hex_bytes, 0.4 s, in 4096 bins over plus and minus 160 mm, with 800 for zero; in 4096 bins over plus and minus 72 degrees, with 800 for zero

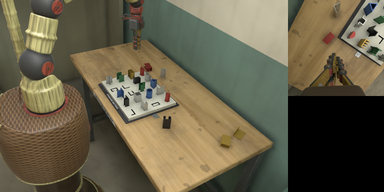R -15 724 1424, 2 100 -4, -42 -2 -91, 0. Base. Camera 876, 3 61 79, 100 -4 0

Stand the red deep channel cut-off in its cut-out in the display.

8FD61F83572595BA89B26800800800
